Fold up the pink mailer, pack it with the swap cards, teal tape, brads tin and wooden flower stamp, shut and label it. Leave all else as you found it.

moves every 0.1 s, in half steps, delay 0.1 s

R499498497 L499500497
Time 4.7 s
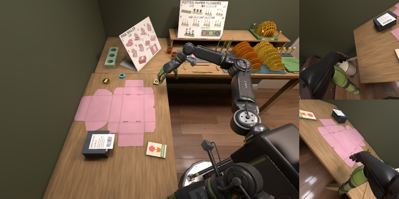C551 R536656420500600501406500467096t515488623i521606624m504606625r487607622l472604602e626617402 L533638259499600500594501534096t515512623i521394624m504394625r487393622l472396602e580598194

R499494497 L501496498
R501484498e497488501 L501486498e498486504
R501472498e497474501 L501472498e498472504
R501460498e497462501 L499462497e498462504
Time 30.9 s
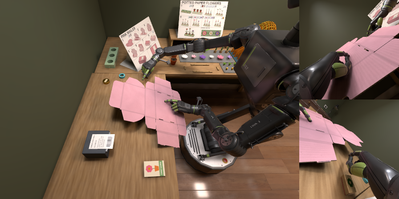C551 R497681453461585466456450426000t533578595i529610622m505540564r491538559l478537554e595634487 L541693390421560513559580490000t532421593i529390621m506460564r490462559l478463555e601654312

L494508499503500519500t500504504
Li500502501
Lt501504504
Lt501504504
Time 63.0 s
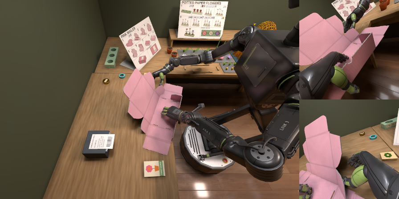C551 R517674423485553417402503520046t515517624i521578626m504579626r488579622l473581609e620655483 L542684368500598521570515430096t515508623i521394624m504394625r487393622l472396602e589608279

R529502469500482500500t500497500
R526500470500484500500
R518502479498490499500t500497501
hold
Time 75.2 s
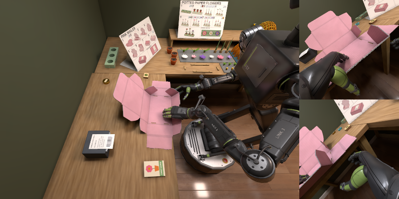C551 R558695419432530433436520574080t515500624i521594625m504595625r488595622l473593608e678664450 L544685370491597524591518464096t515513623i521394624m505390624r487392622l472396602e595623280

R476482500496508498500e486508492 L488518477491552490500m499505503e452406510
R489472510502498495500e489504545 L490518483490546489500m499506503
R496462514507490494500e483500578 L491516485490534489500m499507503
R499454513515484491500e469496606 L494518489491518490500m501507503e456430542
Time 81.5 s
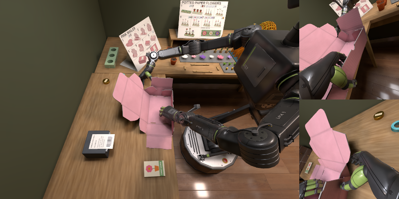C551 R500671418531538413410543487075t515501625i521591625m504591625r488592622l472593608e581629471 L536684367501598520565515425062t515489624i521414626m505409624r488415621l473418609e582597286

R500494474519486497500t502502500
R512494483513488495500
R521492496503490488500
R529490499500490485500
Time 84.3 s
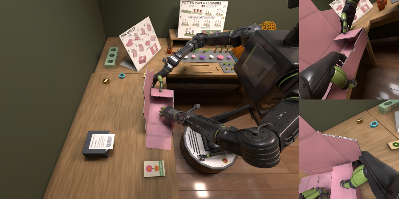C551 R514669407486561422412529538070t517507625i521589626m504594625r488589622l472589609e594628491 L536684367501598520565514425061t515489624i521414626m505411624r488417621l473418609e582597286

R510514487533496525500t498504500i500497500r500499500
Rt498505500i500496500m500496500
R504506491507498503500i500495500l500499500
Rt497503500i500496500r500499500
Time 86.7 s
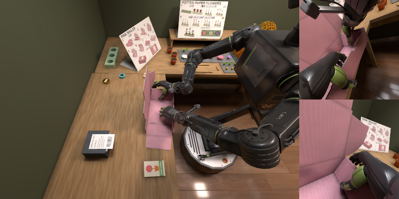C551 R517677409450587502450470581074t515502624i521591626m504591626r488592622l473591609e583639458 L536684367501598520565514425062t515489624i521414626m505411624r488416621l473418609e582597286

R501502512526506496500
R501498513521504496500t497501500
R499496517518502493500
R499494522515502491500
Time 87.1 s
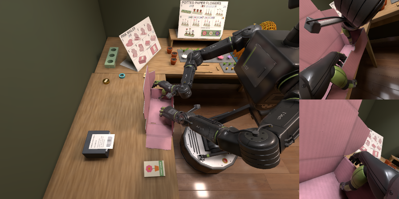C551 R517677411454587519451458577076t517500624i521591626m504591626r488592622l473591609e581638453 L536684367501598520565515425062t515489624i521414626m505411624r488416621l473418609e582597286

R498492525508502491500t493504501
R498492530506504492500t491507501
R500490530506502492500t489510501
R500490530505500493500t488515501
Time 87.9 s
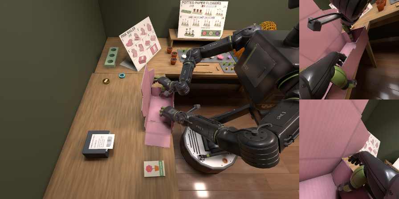C551 R518674419463589526449457574081t519495624i521591626m504591626r488592622l473591608e580634457 L537684367501598520564515425065t515490624i521413626m505408624r488413621l472415609e581596286

R500500511t488520499 Lr498498500l500498499
R500506511t490518499 Lm497508502
R500510511 Lm497510502r499502501l499496499
R499512513t491516499 Lm497511502r499502501
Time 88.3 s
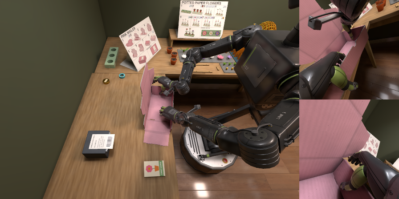C551 R518675419463589526449457574074t514502624i521591626m504591626r488592622l473592608e580635457 L537684367502598521564515425077t515497624i521410626m506401624r488406621l473411609e581596286

R498512514 Lm496513502r499503501
Lm496515502
Lm496516502r499504500
Lm496518501r500504500
R499500502500500500500t492513500 L499500502500500500500m496519501r500504500
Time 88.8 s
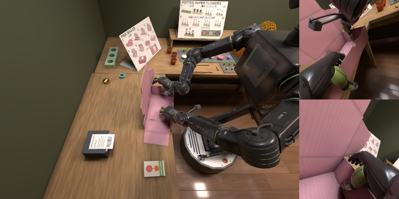C551 R518675418463590525448458574072t514504624i521591626m504591626r488592622l472592608e580635456 L537684367501598521564515425077t515498624i521410626m505402625r487407622l472408608e581596286

Rt492512500 Lm497520501
Lm499514500r501500500
Rt497504500 Lm499507499r501498500
Rt498502500 Lm500506499
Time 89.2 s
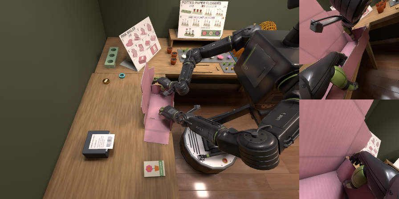C551 R517676418464590525448458575065t508511624i521591626m504591626r488592622l472592608e580635456 L536683368500597522564517425070t515498624i521410626m502416626r487411622l472408608e582597285

Rt499500500 Lm500504500
R501500507t500498500 L507510499495498496500m500502500
R502506516502500501500t501497500 L515526496491496490500m500501500
R502508520504498502500t502496500 L520538494487496485500m500499501
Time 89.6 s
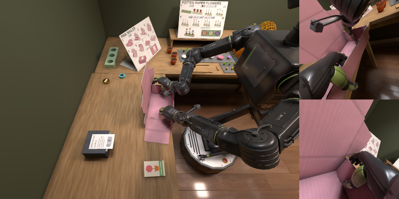C551 R518675419463590526448458575067t509509624i521591626m504591626r488592622l472592608e580635457 L536683368501598521564516425069t515497624i521410626m502417625r488409622l472408608e582597286

R502508516t503496500 L518538493m501498501
R500508511 L518536493491498490500m501498503
Rt499499500 L516536494m501499504
Rt498500500 Lm501499504
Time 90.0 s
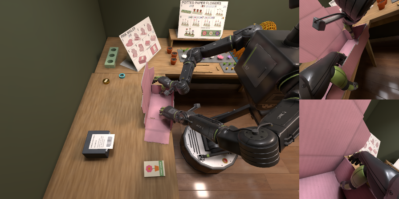C551 R518676421463589526448457574073t516503625i521591626m504591626r488592622l472592608e581635458 L537684367502598519566513426071t515497624i521410626m503413622r488408622l472408608e581597286

R501504503499500502500 L517536496m501498505
R504506502495500507500t497500500 L516538498r499502500
R509506500489500510500 L518540499m500497505
R510508498488500512500 L518544499
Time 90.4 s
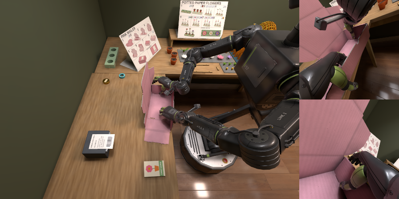C551 R519677421460588524450457575074t516502625i521591626m504591626r488592622l472592608e582637460 L537684367501598519566514426071t515497624i521410626m505413623r488409622l472408608e582598286

R507506499491500511500t497501500 L518546499m500495505
R505502504498500505500 Lm499494506
R501500513504502500500 Lm499493506
R499498517508504497500 Lm499492506
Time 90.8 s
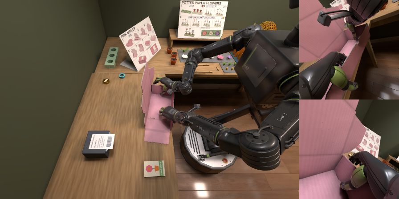C551 R520677421455587520453457577074t515502625i521591626m504591626r488592622l472592608e583638461 L536684367500598520566515426071t515497624i521410626m505414623r487409622l472408608e582598285

R498496519507504494500 Lr500499500
R497496521505502493500t495504500 Lm498492505
R497496521505502493500t493506500 Lm498491505
R499496517t491509500
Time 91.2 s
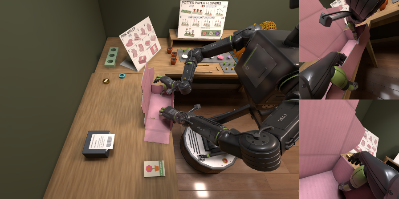C551 R520677423457587524453456577080t520496624i521591626m504591626r488592622l472592608e583637461 L536684367500598520566515426071t515497624i521410626m505413624r487409622l472408608e582599285

Rt489511500 Lm497490505
R497498512t488512500
Rt488513500
Rt489513500 Lm497491505
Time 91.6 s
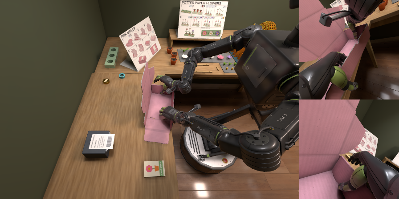C551 R521676424459587525453456577079t519497624i521591626m504591626r488592622l472592608e583637462 L537684367500598520566515426072t515497624i521410626m505411624r487409622l472408608e582599285

Rt488514500
Rt489514500
Rt489515499 Lm496493504
hold
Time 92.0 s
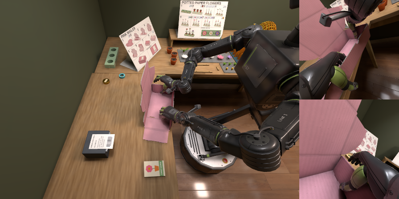C551 R521676424459587525453456577077t515499624i521591626m504591626r488592622l472592608e583637462 L537684367500598521565516426073t515497624i521410626m505409625r487409622l472408608e582599285

Rt491514499
Lm496497504
Rt492513500
R496496514 Lm496498504
R496494518t493513500 Lm495498504
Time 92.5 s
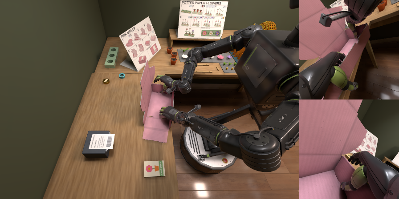C551 R521676424459587525453456577074t514502624i521591626m504591626r488592622l472592608e583637462 L537684367500598521565516426075t515497624i521410626m505406625r487409622l472408608e583599285

R497492521 Lm495499504
R499492522e497488516 Lm495502504
R499492522 Lm495504504
R497492523 Lm495505504
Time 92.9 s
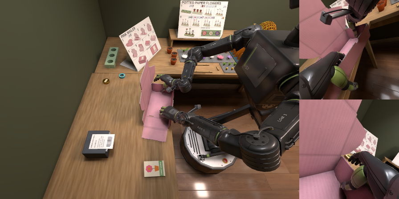C551 R521676426459588525453456577074t514502624i521591626m504591626r488592622l472592608e583636464 L537684367500598521565516426076t515497624i521410626m505403625r487409622l472408608e583599285

R497494516t494513500 Lm496510503
R497496512 Lm496512503
R495502511 Lm496514503
R495506511 Lm496515503
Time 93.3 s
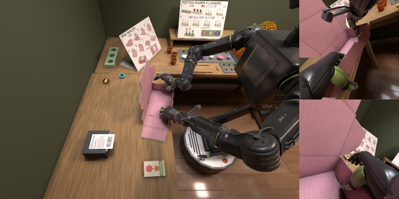C551 R521675428459587525453456576074t514502624i521591626m504591626r488592622l472592608e583636466 L537684367500598521565517426078t515498624i521410626m504400626r487409622l472408608e583599285

R498510510t495513500 Lm496516502
R498514510t495513499 Lm496518502
R495514511 Lm496520502
Lm497520502
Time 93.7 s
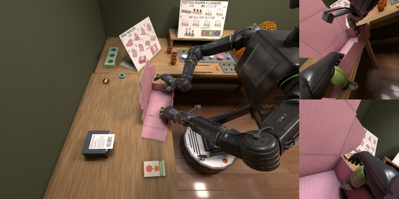C551 R521676427459588525453456577072t515504624i521591626m504591626r488592622l472592608e584636465 L537684368500598521565517426077t515498624i521410626m504401626r487409622l472408608e582599285

Rt494510500 Lm497521502
Rt494509500 Lm498522502
R497504512t497508500i500496500m500496500r500496500l500498501 Lm498524501
R504492506495502498500t499507501i500499500m500499500r500495500l500497501 Lm498525501
R511476500486504496500t500511500i500498500m500499499l500497501 Lm498526500
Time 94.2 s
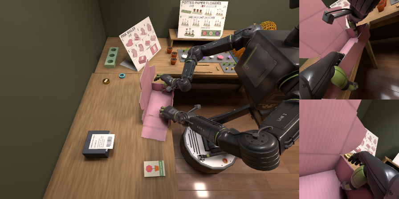C551 R521676427459588525453457577071t515504624i521590626m504591626r488591622l472592608e584636465 L537684368500598521565516425077t515498624i521410626m503402625r487409622l472408608e582599285

R513466495484500491500t499516499i500496500m500498499r500498500 Lm498527500
R514462493488492484500t499512499i500497500m500499500 Lm499527500
R515462491489486480500t498510499i500497500m500499500 L521542487m499527500
R517462492487486479500t498508499 L521538487m499527499
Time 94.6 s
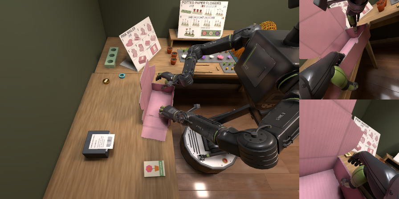C551 R525670426466593513448470580059t518514624i521586626m504588625r488587622l472589609e584634469 L536684369500598521564516425075t515498624i521410626m503405625r487409622l472408608e582599286

R517464492487486479500t497495500i500497499m500495500r500497500l500497500e496478524 L521536487m499528499
R516464494488484477500t496492501i500498500 L519534486m499529499
R509476495494472478500t496491500 L519534486m500530498
R502490496502458481500t499498500 L519534486
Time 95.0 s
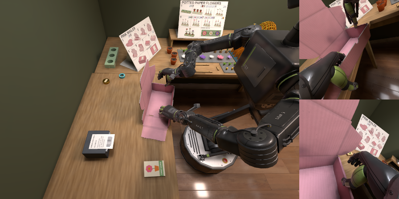C551 R528664425478598503438484577057t516512624i521583625m504585625r488585622l473586610e583631473 L536684369501598520565515425075t515498624i521410626m503405625r487409622l472408608e581598286

R496496498505450485500
R496496498505446485500 Lm500530497
R498498499503446484500e512470542
R500498500502450486500
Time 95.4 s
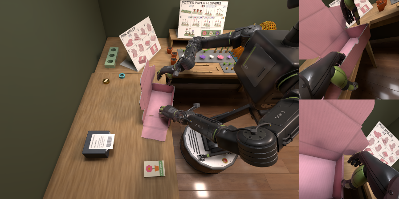C551 R528663424491600500414492550059t514509624i521583626m504584625r488584622l472586609e585627481 L536683368501598520565514425074t515498624i521410626m503407625r487409622l472408608e581597286

R500496500501468492500
R501498498 Lm501523498
R500498496500498500500
Lm501521499
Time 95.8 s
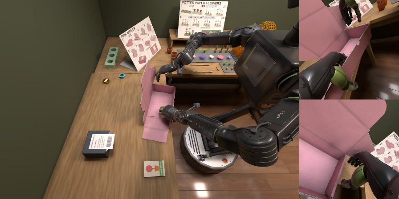C551 R528663424497600500404498527059t515510624i521583626m504583625r488584622l472586609e587623486 L536683368501598519565514425072t515498624i521410626m503412624r487409622l472408608e581597287

hold
R502500495 Lm500520499
R505502485 Lm500520500
R505506478 Lm500519500
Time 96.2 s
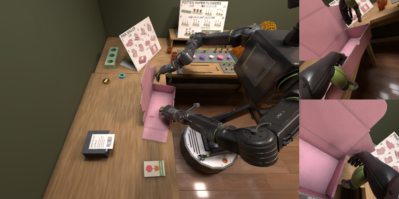C551 R528663424497600500404498527059t515510624i521583626m504583625r488584622l472586609e587623486 L536683368501598519565514426072t515498624i521410626m504412625r487409622l472408608e581597286

R503512484
R501516494 Lm500518500
R500518500 Lm500518500
R502522501t501501500 Lm500518500
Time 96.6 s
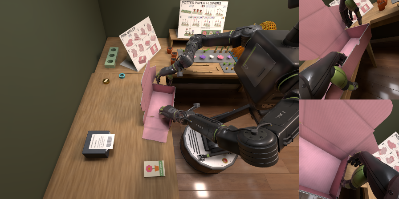C551 R528665421497600500404497527060t514508624i521583626m504583625r488584622l472586609e586624484 L536683368501598519565514426072t515498624i521410626m504411625r487409622l472408608e581597286

R504530500t501502500 Lm500517500
R504534500
Rt502503501 Lm500517500
R504532502t502503501
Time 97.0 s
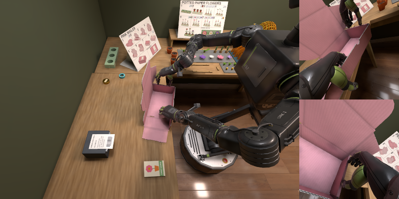C551 R529665421498600499404498527060t514509624i521584626m504583625r488584622l472586609e587625484 L536683368501598519566514426073t515498624i521410626m504410625r487409622l472408608e581597286

Rt502503501 Lm500517500
Rt502504501
hold
Rt503504501 Lm500516500
R503530503 L517534492
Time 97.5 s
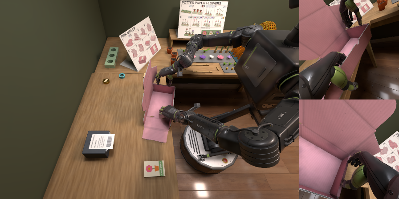C551 R529665421498600498404499527060t514509624i521584626m504583625r488584622l472586609e587625484 L537683368501598519566514426073t515498624i521410626m504410625r487409622l472408608e581597286

R503526503t503504501 L517530492
R504520502i500498499 L513526495
R504516502504500502500t503505501 L512522497
R503514499504498502500i500499500 L517520496492498488500
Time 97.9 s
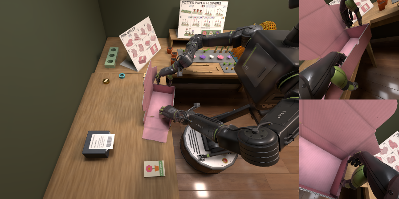C551 R529665421499600499404499527058t515510625i521583625m504583625r488584622l472586609e587625484 L536683368502598519566513426073t515498624i521410626m504410626r487409622l472408608e581596287

R501512494503494503500 L526520492494494489500m500515499
R500512489501490503500i500501500 L532522486493490490500m500514499
R501512487501488503500i500501500 L533522484494488493500
R502512486501488503500 L533520484494488493500m500511500
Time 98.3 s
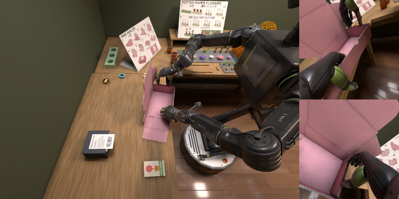C551 R528665419499600499402499521057t513511625i521583625m504583625r488584622l472586609e586624484 L540683367502598518570511430071t515498624i521410626m504413625r487409622l472408608e585601282

R502514486501488503500t505503500 L531520483495486491500m500510500
R502512486501490503500 L531520485495486491500m500509500
R503512484501490503500 L530520487495488491500
R501512483501488503500t505501500 L530520487496488494500m499509501
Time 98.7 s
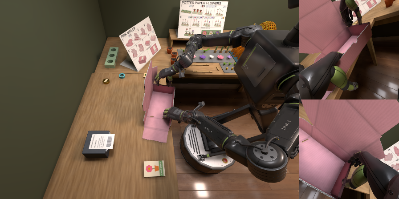C551 R528665416498600499401498513056t514513625i521584625m504583625r488584622l472586609e586624483 L544683365502598518576511436072t515498624i521409626m504412625r487409622l472408608e590606278

R501512483501488503500t506500500m500500501e498498499 L531520485496488494500m499509501
R502510486500490500500t499498500 L528520486497488492500m499508501
R504508491t497497500m501503502 L520520489
R504500495 Lm499508501
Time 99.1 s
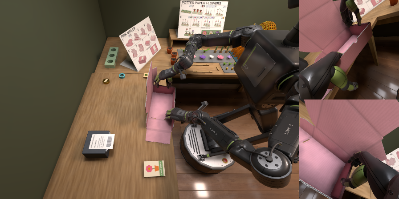C551 R527666414497600500400497507055t518512625i521584625m503581624r488584622l472586609e585624483 L547683364500598519580511441073t515498624i521409625m504410625r487409622l472408608e593609275

R504482495m502504502 L510524491
R502470496t499499500m502504502 L510528491
R501476498m500501500 Lm499507501
Rm499499499 Li500501500
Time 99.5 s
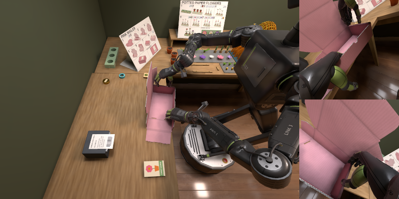C551 R528662414497600500400498506059t515510625i521584625m505585626r488584622l472586609e584622483 L546683364500598519580512441073t515498624i521409625m505411625r487409622l472408608e594610275

Lm499506501
hold
Lm498506502
Lm498505502
R503496499
hold
Lm498505502
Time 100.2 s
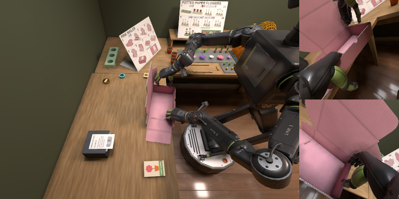C551 R528661414498600500400498506058t515510625i521584625m504584625r488584622l472586609e584622483 L547683364500598519580512441073t515498624i521409625m504410625r487409622l472408608e594610275

Lm498504502
Lm498504503
R503498499 Li499501500
R520498504492518503500 L510520491
R542498514482540507500 L510514491m498503502
R554500517476550509500 L510508493i500501500
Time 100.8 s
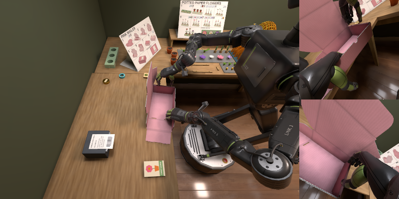C551 R531661415496600496401497515058t515510625i521584625m504584625r488584622l472586609e585623484 L547683364500598519580511441073t515498624i520409625m504410626r487409622l472408608e594610275

R556500518474554510500 L507502494i501501500
R554502517476554509500e526532509 L507502494
R551504518476550509500 L506502496
R536522512484534506500 Lm499503500
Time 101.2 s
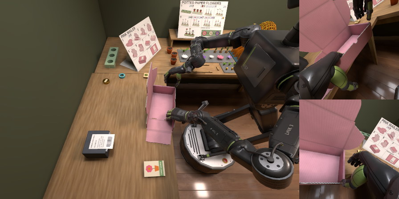C551 R541661418484597481415496552058t515510625i521584625m504584625r488584622l472586609e592630486 L547682363502598518580509441073t515498624i521410625m503410627r487409622l472408608e593608275

R520542504 Li500500501
R506554496
R499552493 Lm500502499
R493534490500498500500 L509504495
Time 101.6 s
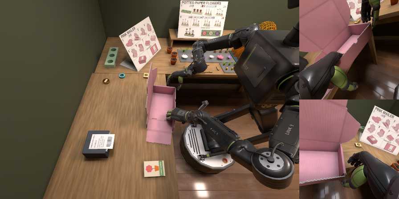C551 R545672418480595478421498561058t515510625i521584625m504584625r488584622l472586609e597637486 L547682363503598518580508441073t515498624i521410626m503410626r487409622l472408608e593608275

R492512488500494500500 L516504494m501502499
R492500488500492500500e492492499 L518502493i500500499
R497498492500492500500 L516502494m501501500
R499498497500494500500 L516502494
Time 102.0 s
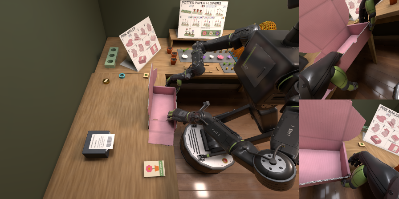C551 R543674416481595477419498558059t515510625i521584625m504584625r488584622l472586609e597637485 L550683362503598517581508441072t515498624i521410626m504411625r487409622l472408608e595608274

R500498496500494500500 L515502496498500499500
R500498496500492500500 L513502495m501500500
R500498496500492500500 L513502495m501500500
R500498496499492502500 L516500494m500501500
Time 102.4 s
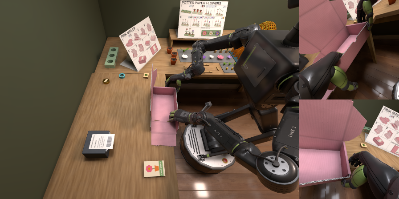C551 R543674415483596476415498553059t515510625i521584625m504584625r488584622l472586609e596636486 L552683361503599517581508441073t515498624i521409625m505409625r487409622l472408608e597608272

R498498495499492502500t500501499 L515500496i500499500m499501500
L510500498
L504498500t500503500i500496500m499497500r500497500l500497499
R506484507 L496482500t500514499i500487500m500483500r500485500l500489495
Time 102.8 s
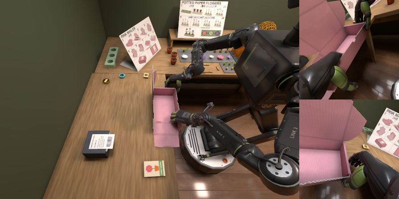C551 R542674414483595475413497550058t515510624i521584625m504584625r488584622l472586609e596636487 L554683360503599517581508441074t515498624i521408625m504410625r487408622l472408608e598609271

R511466514 L487456501t500514499i500486499m500480500
R509448519 L485426504i500492499m500488500l500492496
R504438521 L489406510i500498499m500498500
R503434523e489464519 L482402525497508501500m500502500e475434513
